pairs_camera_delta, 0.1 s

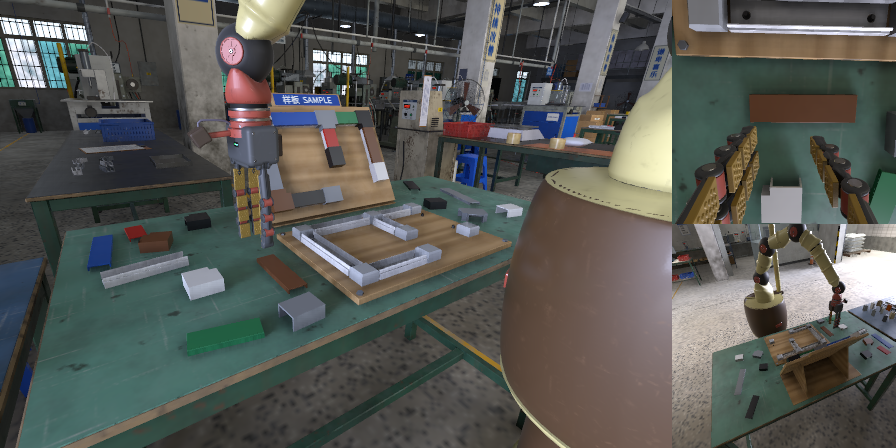R -136 11 588, -1 93 36, 61 29 -74, 52. Base. Camera 307, 2 -93 -36

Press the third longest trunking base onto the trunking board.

position x=-67 y=+0 z=-2 rotation rx=-0.2 ry=-1.1 rz=+0.0
